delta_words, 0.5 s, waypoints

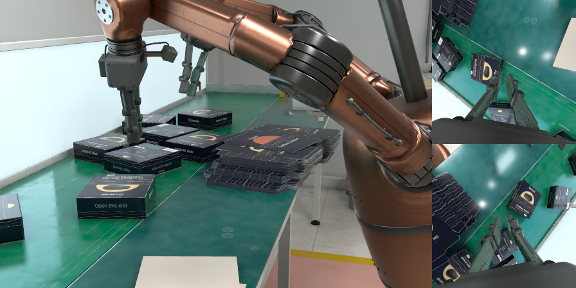R -75 189 1380, -22 92 -31, -67 -38 -64, 17. L -170 231 1042, -1 93 36, -9 36 -93, 14. Camera 1244, 0 24 97, 100 1 0

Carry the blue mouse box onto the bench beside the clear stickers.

R left 88 down 78 near 17 tipnear 15 cw 20 tipleft 6 close 17 L left 41 down 60 away 28 tipaway 14 ccw 8 tipright 1 close 14
